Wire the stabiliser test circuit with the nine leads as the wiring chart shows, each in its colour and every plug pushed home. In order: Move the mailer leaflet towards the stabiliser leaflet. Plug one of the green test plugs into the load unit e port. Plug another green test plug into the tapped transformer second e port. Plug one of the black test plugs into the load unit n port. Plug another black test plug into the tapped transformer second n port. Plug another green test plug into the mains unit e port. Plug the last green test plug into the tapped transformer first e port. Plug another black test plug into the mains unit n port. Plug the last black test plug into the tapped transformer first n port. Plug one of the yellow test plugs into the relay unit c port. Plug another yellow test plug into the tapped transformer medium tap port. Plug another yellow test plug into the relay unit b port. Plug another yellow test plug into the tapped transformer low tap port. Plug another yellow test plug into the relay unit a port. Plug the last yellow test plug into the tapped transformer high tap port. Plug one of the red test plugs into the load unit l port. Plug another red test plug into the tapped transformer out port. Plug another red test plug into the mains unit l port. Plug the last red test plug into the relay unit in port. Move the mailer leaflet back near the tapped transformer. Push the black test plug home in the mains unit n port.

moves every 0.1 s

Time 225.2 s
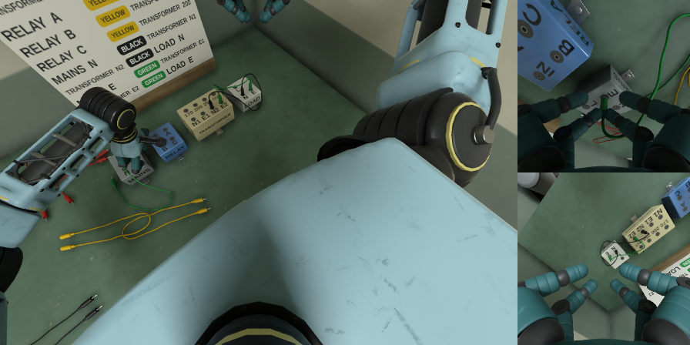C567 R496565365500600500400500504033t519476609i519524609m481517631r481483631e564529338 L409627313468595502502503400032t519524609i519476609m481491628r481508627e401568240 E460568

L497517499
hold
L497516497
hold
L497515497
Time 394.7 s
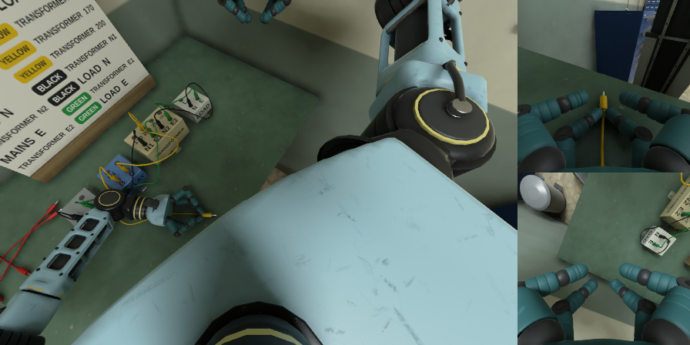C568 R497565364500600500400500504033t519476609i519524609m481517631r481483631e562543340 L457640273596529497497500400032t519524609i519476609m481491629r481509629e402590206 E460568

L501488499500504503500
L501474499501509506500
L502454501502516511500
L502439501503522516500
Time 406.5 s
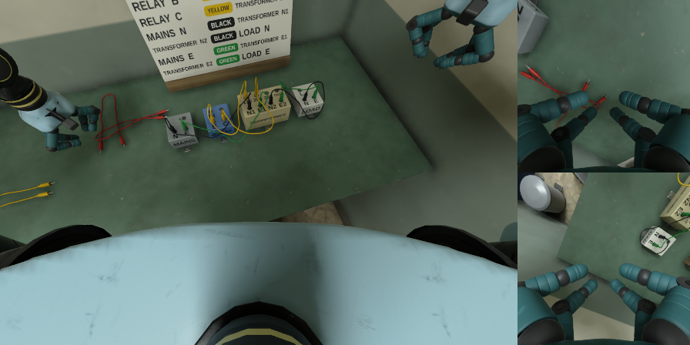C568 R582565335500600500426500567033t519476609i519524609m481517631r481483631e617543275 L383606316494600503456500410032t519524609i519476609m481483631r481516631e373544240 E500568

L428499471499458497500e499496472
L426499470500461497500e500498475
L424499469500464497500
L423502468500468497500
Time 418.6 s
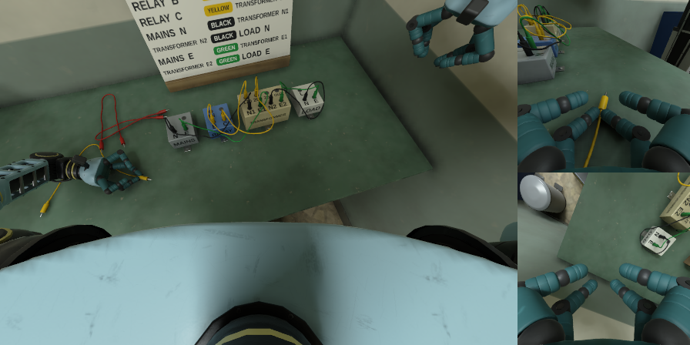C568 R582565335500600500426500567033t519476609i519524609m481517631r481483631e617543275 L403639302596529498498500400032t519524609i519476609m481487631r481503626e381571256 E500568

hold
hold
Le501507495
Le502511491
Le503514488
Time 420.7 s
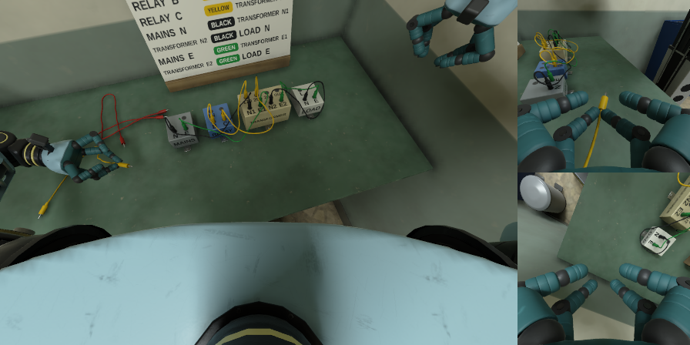C568 R582565336500600500426500567033t519476609i519524609m481517631r481483631e617542276 L403611302595531501502500400032t519524609i519476609m481487631r481503626e380576233 E500568

L502413499500494500500
L502413498500493500500
L502413497500491501500e499491483
L502414497500489502500
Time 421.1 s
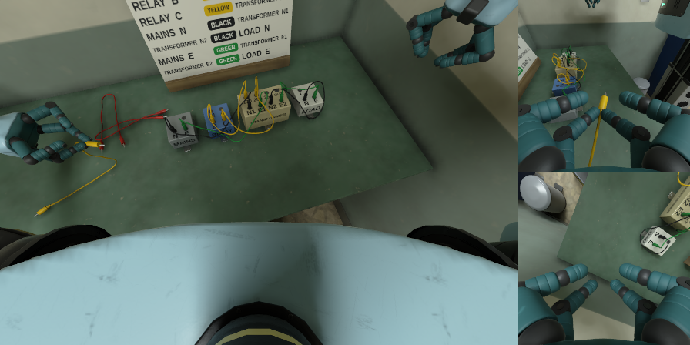C568 R582565336500600500426500567033t519476609i519524609m481517631r481483631e617542275 L403585302594533509510500400032t519524609i519476609m481487631r481503626e379571226 E500568

L502413497500486502500
L502413497499484503500
L502414497499480504500
L503414497498477505500
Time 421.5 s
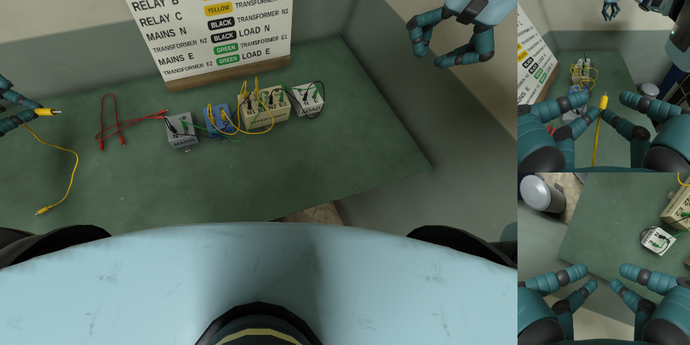C568 R582565336500600500426500567033t519476609i519524609m481517631r481483631e617543276 L403558302589538524526500404032t519524609i519476609m481487631r481503626e378569224 E500568

L503415497498472506500
L504416498497467506500
L504418497495463507500
L505420496494460507500
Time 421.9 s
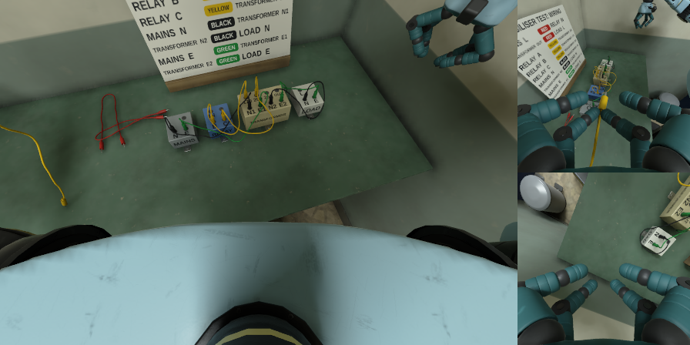C568 R582565336500600500426500567033t519476609i519524609m481517631r481483631e617543276 L403532303573547550556500417032t519524609i519476609m481487631r481503626e376564226 E500568

L505423494493457507500
L506428492492455507500
L508437486490454506500
L510448480490453505500
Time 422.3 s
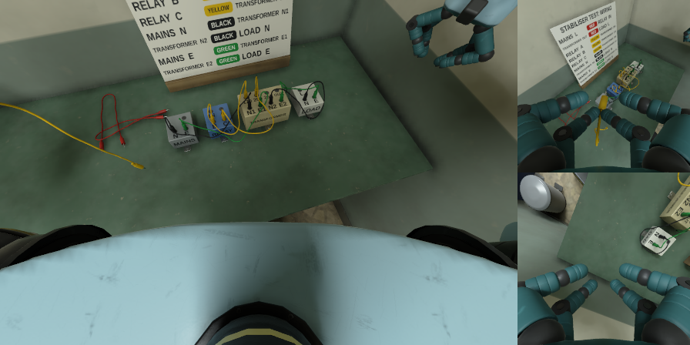C568 R582565336500600500426500567033t519476609i519524609m481517631r481483631e617543276 L404510301539558571588499452032t519524609i519476609m481487631r481503626e373548234 E500568

L510464478491460503500
L508479481494471502500
L506490485496481501500
L504496488497487501500e502486501
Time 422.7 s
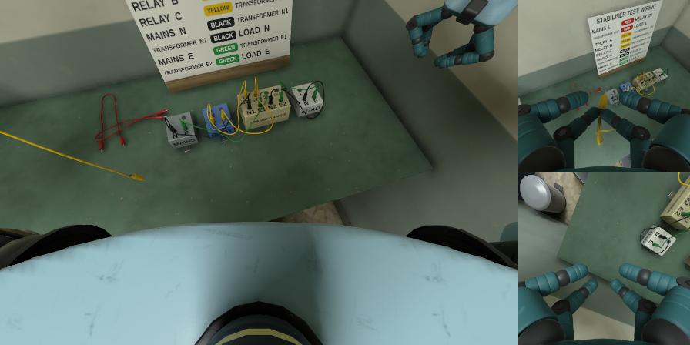C568 R582565336500600500426500567033t519476609i519524609m481517631r481483631e617543276 L405501296510565575599499487032t519524609i519476609m481487631r481503626e373536239 E500568

L503499489497489501500e502487495
L504499489497490501500e502487490
L504500488497490500500e503486483
L503500488497490500500e503487482
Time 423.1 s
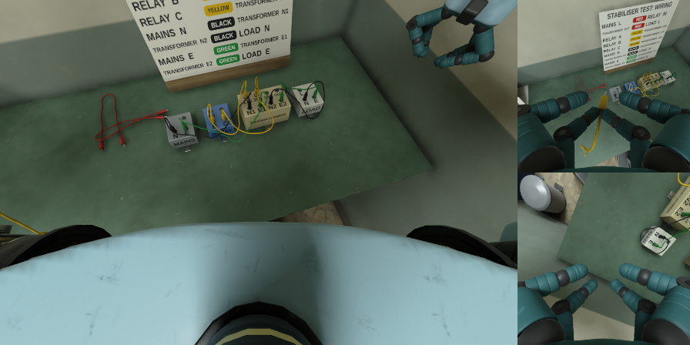C568 R582565336500600500426500567033t519476609i519524609m481517631r481483631e617543275 L407501293501568574600500499032t519524609i519476609m481487631r481503626e374531237 E500568

L502500488497490500500e503488482
L501500490497491500500e503489486
hold
hold
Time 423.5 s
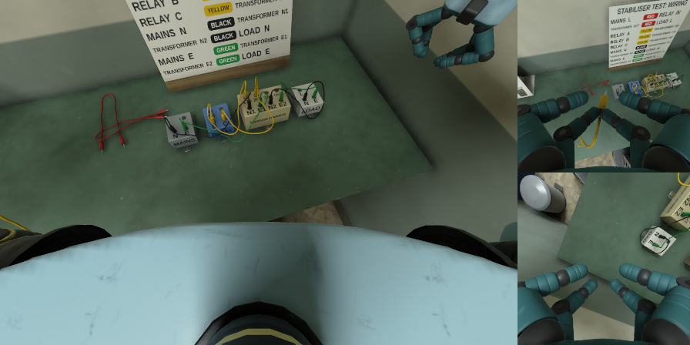C568 R582565336500600500426500567033t519476609i519524609m481517631r481483631e617543276 L407502290494570571600500509032t519524609i519476609m481487631r481503626e375528232 E500568

hold
L500499498
hold
hold
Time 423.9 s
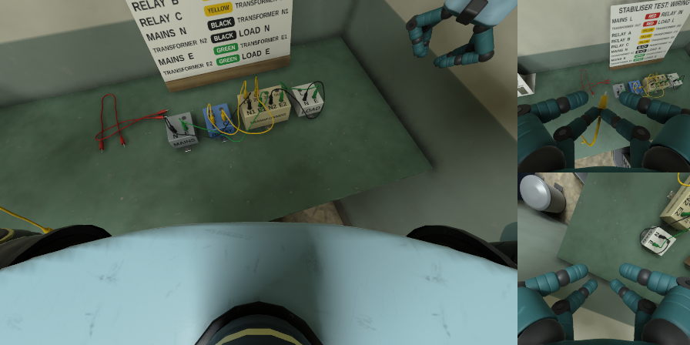C568 R582565336500600500426500567033t519476609i519524609m481517631r481483631e617543276 L407502290493570571600500509032t519524609i519476609m481487631r481503626e375528232 E500568

hold
hold
hold
B498507500
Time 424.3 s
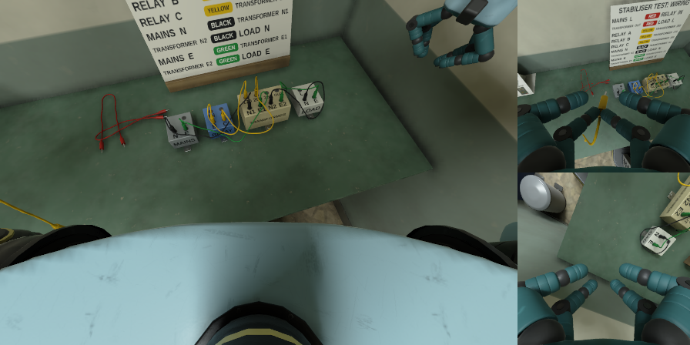C568 R582565336500600500426500567033t519476609i519524609m481517631r481483631e617543276 L407502290493570571600500509032t519524609i519476609m481487631r481503626e375528232 E500568

B494520501
B490531501
B489533501
B491525501
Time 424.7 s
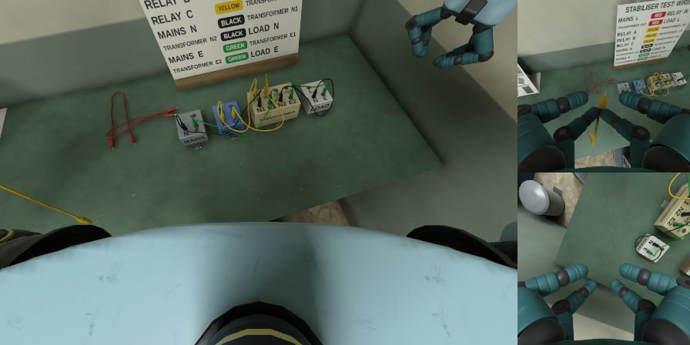C568 R582565335500600500426500567033t519476609i519524609m481517631r481483631e616542275 L406501289493570571600500509032t519524609i519476609m481487631r481503626e374528232 E500568

hold
hold
L516496503500500501500
hold
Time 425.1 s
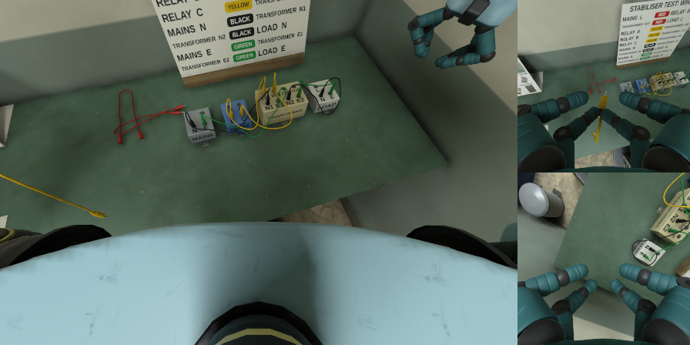C567 R584565336500600500426500567033t519476609i519524609m481517631r481483631e618543276 L408502290494570571600500509032t519524609i519476609m481487631r481503626e376527232 E500568

hold
hold
hold
L501500499
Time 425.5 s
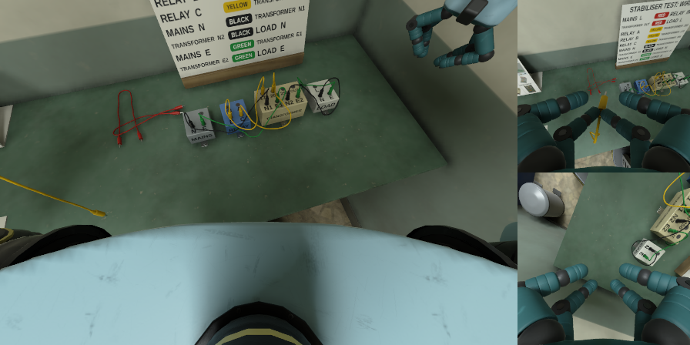C567 R583565336500600500426500567033t519476609i519524609m481517631r481483631e618543276 L407502289494570571600499509032t519524609i519476609m481487631r481503626e376528232 E500568

hold
hold
hold
hold
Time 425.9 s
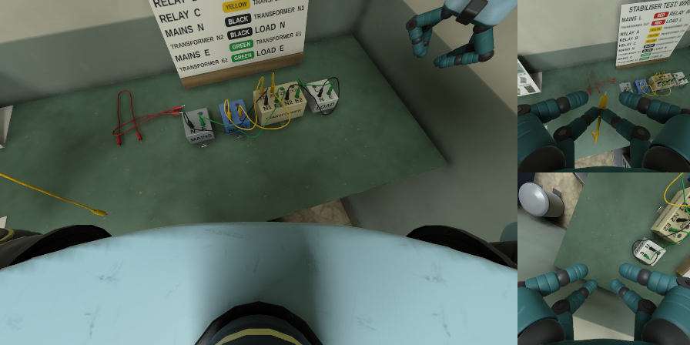C568 R582565336500600500426500567033t519476609i519524609m481517631r481483631e616543275 L407502290494570571600500509032t519524609i519476609m481487631r481503626e374528232 E500568

hold
hold
hold
hold
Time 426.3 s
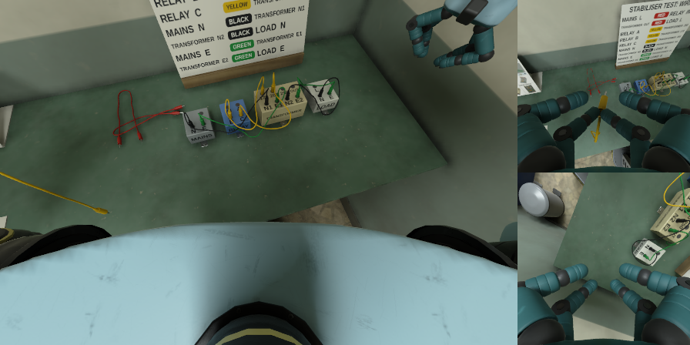C568 R582565336500600500426500567033t519476609i519524609m481517631r481483631e617543276 L407502290494570571600500509032t519524609i519476609m481487631r481503626e375528232 E500568

hold
hold
hold
hold
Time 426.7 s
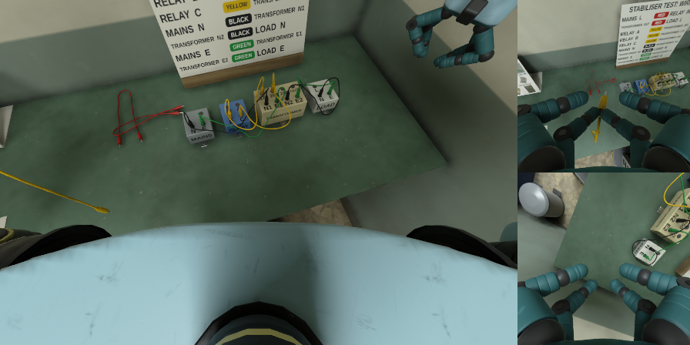C568 R582565336500600500426500567033t519476609i519524609m481517631r481483631e617543276 L407502290494570571600500509032t519524609i519476609m481487631r481503626e375528232 E500568

hold
hold
Le501498495
Le502497489
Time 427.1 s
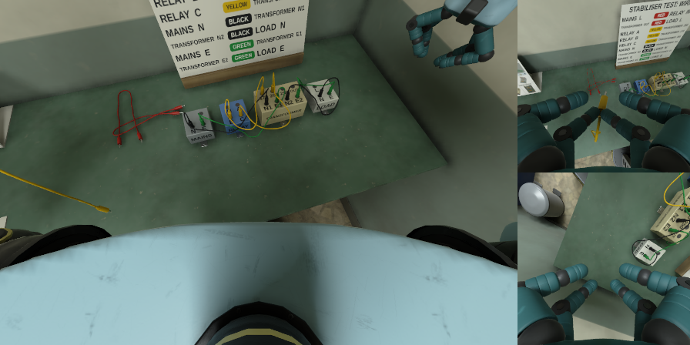C568 R582565336500600500426500567033t519476609i519524609m481517631r481483631e617543276 L407502290494570571600500509032t519524609i519476609m481487631r481503626e375528232 E500568

Le503496482
Le505494477
Le507492471
Le510491465
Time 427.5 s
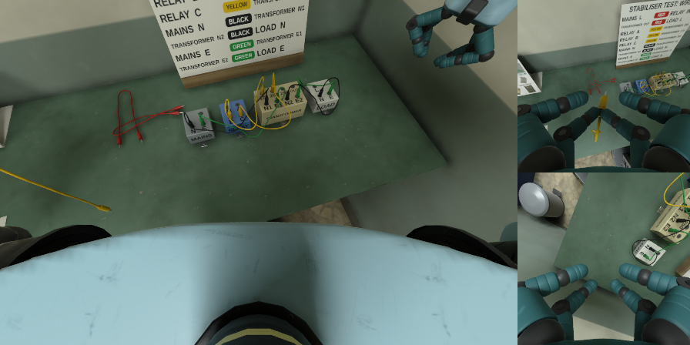C568 R582565336500600500426500567033t519476609i519524609m481517631r481483631e617543276 L407502290494570571600500509032t519524609i519476609m481487631r481503626e376526225 E500568

L500499498501500500500e513490461
L500492496512500501500e507506469
L500483494525500502500e499524482
L500477506534502502500e489539504
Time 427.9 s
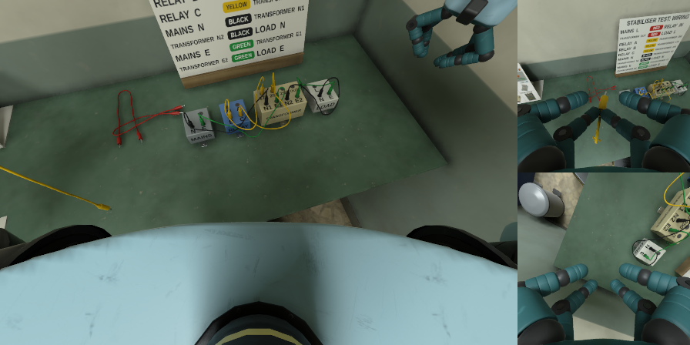C568 R582565336500600500426500567033t519476609i519524609m481517631r481483631e617543276 L407499289493559581600500509032t519524609i519476609m481487631r481503626e378527215 E500568

L500475525536506502500e486541517
L500480548529511501500e488530525
L502486566520514501500e490517532
L504492577512516501500e491508543
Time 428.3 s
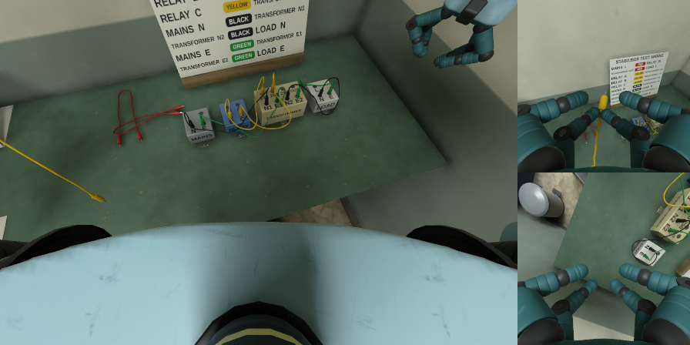C567 R582565336500600500426500567033t519476609i519524609m481517631r481483631e617543276 L407492305503532595600499497032t519524609i519476609m481487631r481503626e375537222 E500568

L508496582506518500500
L522498576503521500500
L539500564502524500500
L558500540502524500500
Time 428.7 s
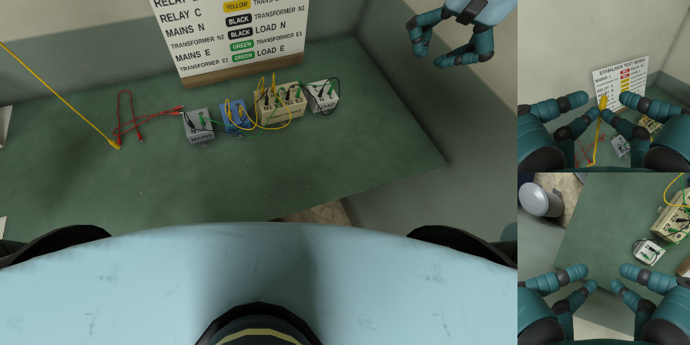C568 R582565336500600500426500567033t519476609i519524609m481517631r481483631e617543275 L415491328525530592597500474032t519524609i519476609m481487631r481503626e373539243 E500568

L572501514501523499500
L579503491501521499500
L580507477501519500500e509499529
L574521473501517500500e503502510
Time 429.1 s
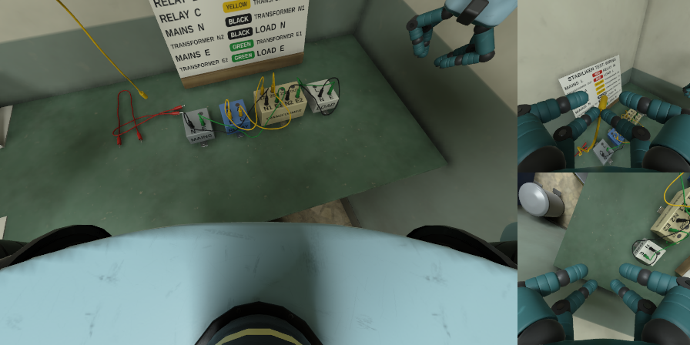C568 R582565335500600500426500567033t519476609i519524609m481517631r481483631e617543275 L439493327544528585589500454032t519524609i519476609m481487631r481503626e376540258 E500568

L565537474500515500500
L549557480499513500500
L533571486498510500500
L525579491496513503500
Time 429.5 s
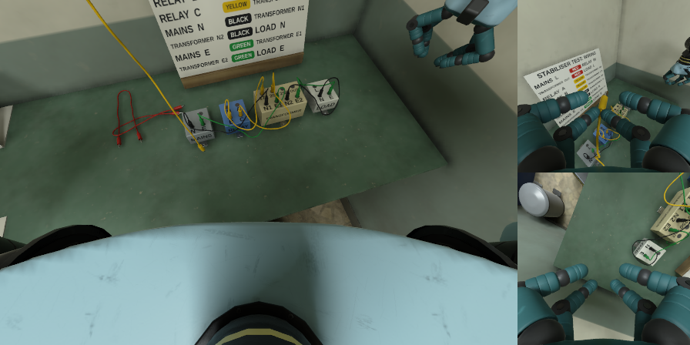C568 R582565335500600500426500567033t519476609i519524609m481517631r481483631e617542275 L455510322555529579582501443032t519524609i519476609m481487631r481503626e374541250 E500568

L525581495493518506500
L532576498490526510500
L539570501489533514500
L545562502489538517500e514540578
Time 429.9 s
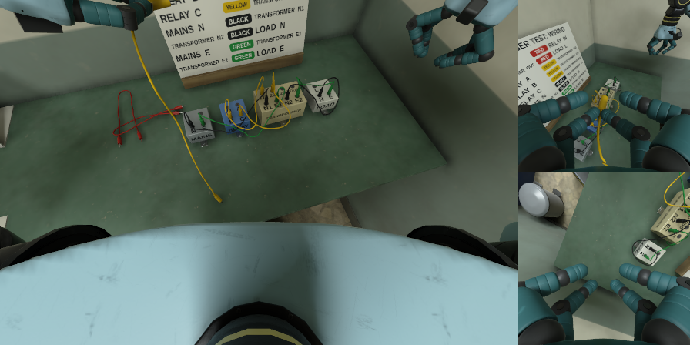C567 R582565336500600500426500567033t519476609i519524609m481517631r481483631e617543276 L465534322570542558563503422032t519524609i519476609m481487631r481503626e373541244 E500568

L549556501490541520500e527544592
L551549499492543522500e540537594
L553544496495543524500
L551541497498544525500
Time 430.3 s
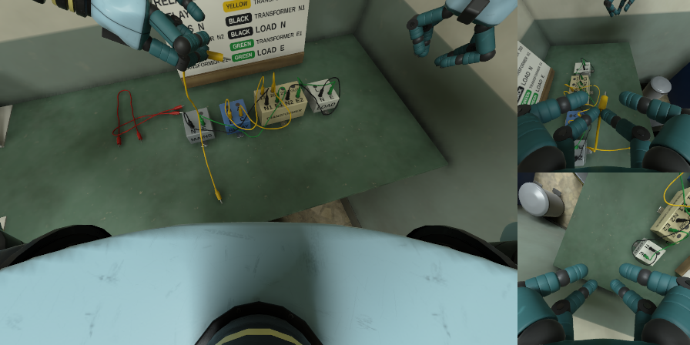C568 R582565335500600500426500567033t519476609i519524609m481517631r481483631e617542275 L481550321575563519521505402032t519524609i519476609m481487631r481503626e383553271 E500568

L547539500502544526500
L539538505505544525500
L532537508507543524500e560490548
L523536511510543523500e556486538
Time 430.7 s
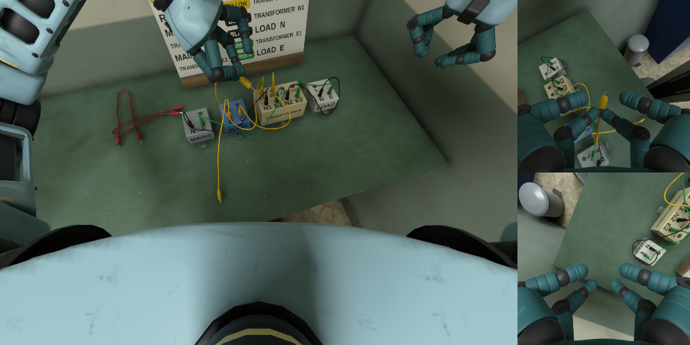C568 R582565335500600500426500567033t519476609i519524609m481517631r481483631e617542275 L493562322557581489471508405032t519524609i519476609m481487631r481503626e401555292 E500568

L516534514513543521500e551484530
L509533518516543519500
L503533521519542517500
L496532525521542515500
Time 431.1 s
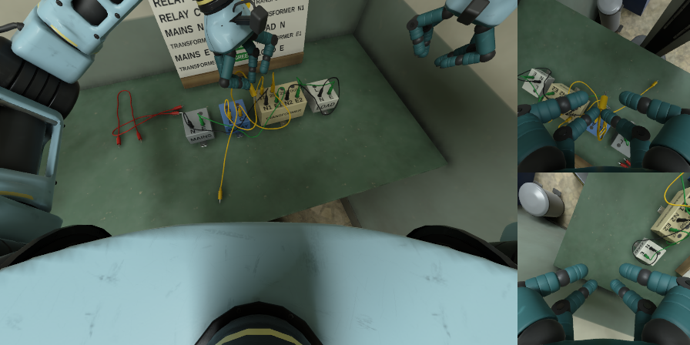C568 R582565335500600500426500567033t519476609i519524609m481517631r481483631e616542275 L496574328531593482429511430032t519524609i519476609m481487631r481503626e416551301 E500568

L489532528522542513500
L483531532524542510500
L478531535524541507500
L475532538525541503500
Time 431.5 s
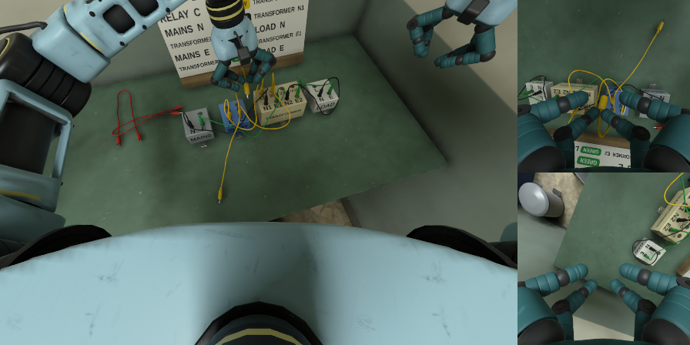C568 R582565335500600500426500567033t519476609i519524609m481517631r481483631e616542275 L492583337516598493407513467032t519524609i519476609m481487631r481503626e420550302 E500568

L472534540526541500500
L471538541526541497500
L470543542525540495500
L471552541523538493500
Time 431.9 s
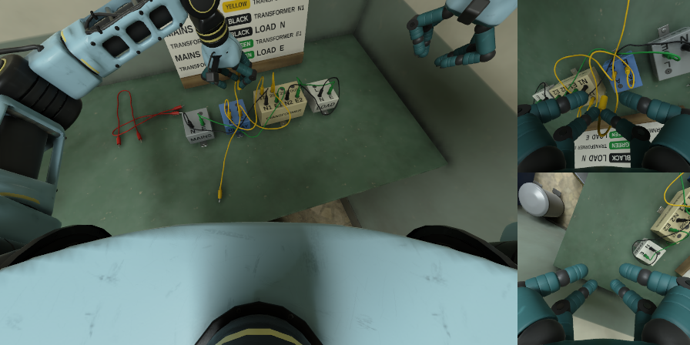C568 R582565335500600500426500567033t519476609i519524609m481517631r481483631e617542275 L483597352520597513404517521032t519524609i519476609m481487631r481503626e413555299 E500568

L473560539521535491500
L478562530517527492500
L484557521512518493500
L489541511
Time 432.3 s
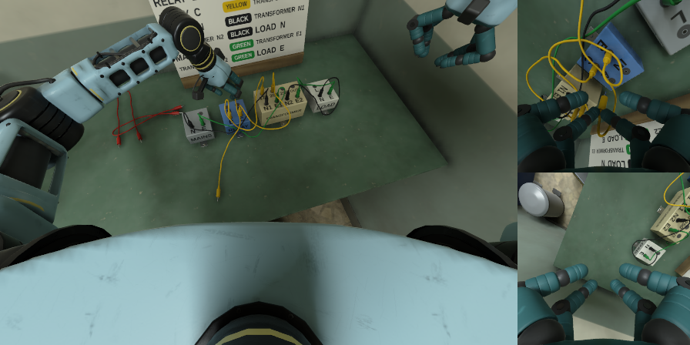C568 R582565335500600500426500567033t519476609i519524609m481517631r481483631e617542275 L477615362532592520416518551032t519524609i519476609m481487631r481503626e408564294 E500568

L494523505
hold
L498503500502500499500
hold
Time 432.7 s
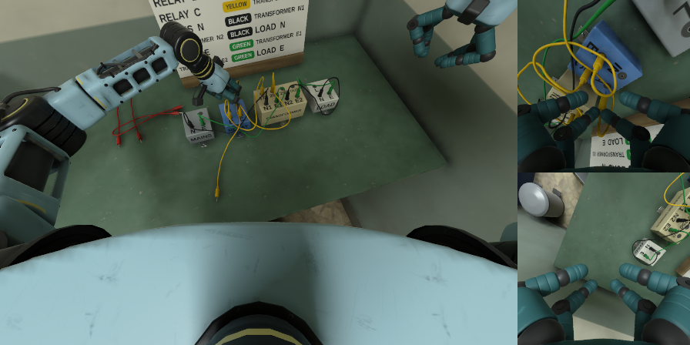C568 R582565335500600500426500567033t519476609i519524609m481517631r481483631e617542275 L476619363534591522417518553032t519524609i519476609m481487631r481503626e407567292 E500568

hold
L499499499
hold
hold
L500501499499500501500
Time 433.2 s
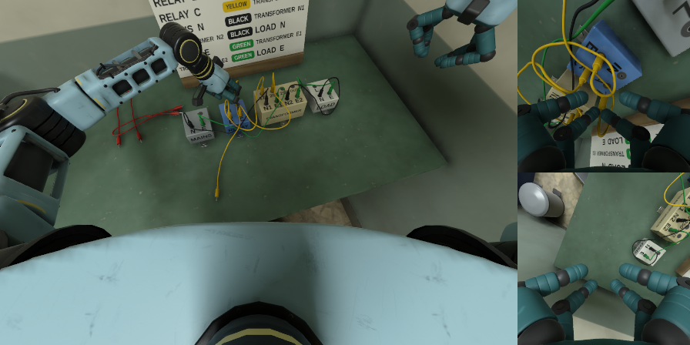C568 R582565335500600500426500567033t519476609i519524609m481517631r481483631e617542275 L476619363534591522417518553032t519524609i519476609m481487631r481503626e407567292 E500568

L501503500498500501500
L501505501
L500507500
L499506499499500500500
